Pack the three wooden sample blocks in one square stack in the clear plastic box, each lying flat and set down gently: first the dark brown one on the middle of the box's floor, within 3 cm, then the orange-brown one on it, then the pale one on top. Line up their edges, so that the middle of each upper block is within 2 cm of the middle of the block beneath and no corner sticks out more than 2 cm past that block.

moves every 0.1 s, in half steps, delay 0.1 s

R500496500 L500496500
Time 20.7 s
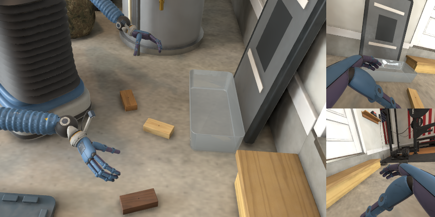C540 R468729446586551494507477403116t515473639i523611642m506611642r489611637e300693481 L488725641525551418403516481116t515527639i523389642m506389642r489389637e364642738

R493496498 L499498492t500497501i500504500m500504500r500504500
R482494496 L499500479t500494502i500507500m500507500r500507500
R464492490500502500500 L497504458501502497500t500491502i500505500m500510500r500505500
R449488485500506500500e459494498 L496508438503504497500i500505500m500505500r500505500
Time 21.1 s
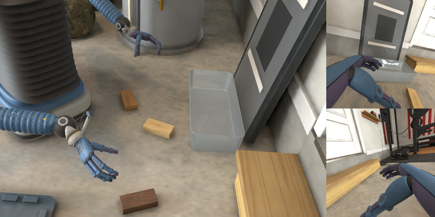C540 R466729445586551494507477403116t515473639i523611642m506611642r489611637e298693480 L488726638524551418403516481112t515522640i523395642m506395642r489394637e363644737

R437486481500510500500e449494500 L495512419506508493500t500498501i500501500m500500501r500505500
R433486480499512498500e444494504 L495514401508514488500t500493502i500505501m500501500
R428486480499512498500e442494505 L495516391513520484500t500499500i500502500m500502500r500501500
R428484480500512500500e443490507 L496516386517524483500t500498500m500500499r500501500
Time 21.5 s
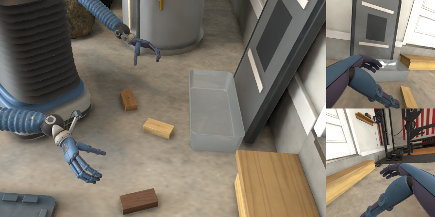C540 R453726441585551488500477403116t515473639i523611642m506611642r489612637e288692480 L487729620522554419403523489101t515515643i523399643m506398642r490399637e363657728

R428486478500512500500e443490507 L496516386519524482500t500492501i500505500m500502500
R428486478500512500500e445488506 L496516386520524480500t500482503i499511501m500505500
R428488480500512500500e445488508 L494518387522524479500t500504499i500499500m500501500
R428484478499512498500e445486508 L494516387523522481500m500499500
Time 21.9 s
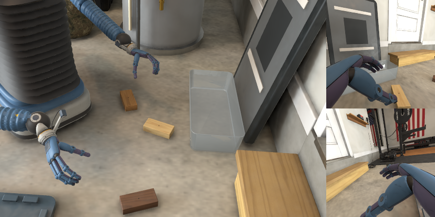C540 R437724436584551481492477403116t515473639i523611642m506611642r489612637e276689481 L486734596516563424407536510083t515503644i522407643m506402642r490400637e370670719

R428486480500512500500e445484508 L494516387523522481500i501494499
R428486478500512500500e446484505 L493516385523520481500
R433484480500512500500e451482506 L495514384525518480500
R435488482500510500500e453482505 L493516385526518479500
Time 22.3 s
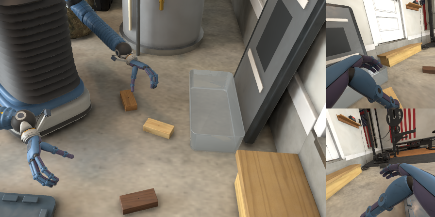C540 R422722431582551474483477404116t515473639i523611642m506611642r489612637e264686482 L484739572515573433416545530102t515517641i523400642m506400642r490400637e378683706

R448486486499508498500e462482501 L493514385526518479500
R462492489 L491518386526516479500
R480492493 L492516383526516479500
R491496499 L492516383527514481500
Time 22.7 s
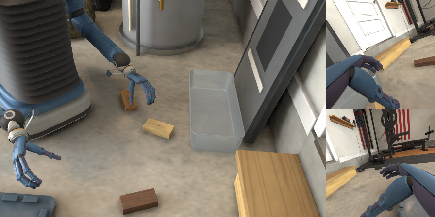C540 R412720427581550470479477405116t515473639i523611642m506611642r489612637e255682483 L483744548520582446428550549102t515517641i523400642m506400642r490400637e383695688

L492516383527514481500
L490516382527514481500
L490518384526512479500
L490518384528512479500e533528396
